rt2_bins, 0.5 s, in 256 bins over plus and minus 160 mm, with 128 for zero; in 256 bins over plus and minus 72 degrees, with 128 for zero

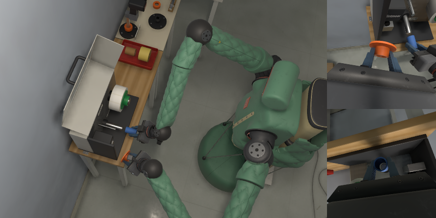R 714 246 60, 74 -4 -67, 6 100 0, 31. L 690 408 136, 61 -26 -74, -39 -92 0, 37. Base. Camera 538 778 1768, 3 -38 -93, -97 -22 6

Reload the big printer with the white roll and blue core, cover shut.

0 150 127 127 127 128 129 195 128 128 128 128 128 128 193 128 128 128
